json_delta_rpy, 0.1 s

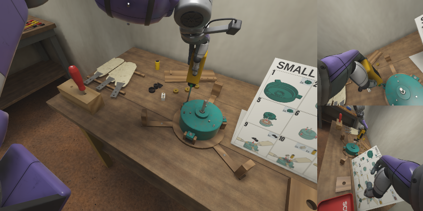R 462 -332 321, 0 0 -100, 61 79 0, 16, tips 17 25 106, 17 69 108, 6 44 74, -10 40 66. L 580 165 221, 1 -3 -100, -98 -20 0, 36, tips 16 -20 124, 21 -71 125, 4 -71 125, -12 -66 121. Base. Head 32 47. Camera 160 43 491, 58 36 -73, 53 -85 0

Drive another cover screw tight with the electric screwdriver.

{"right": {"grip": 0.17}, "left": {"position": {"x": -1.2, "y": 0.0, "z": -0.1}, "rotation": {"roll": 0.2, "pitch": -0.2, "yaw": -9.6}, "grip": 0.22}}
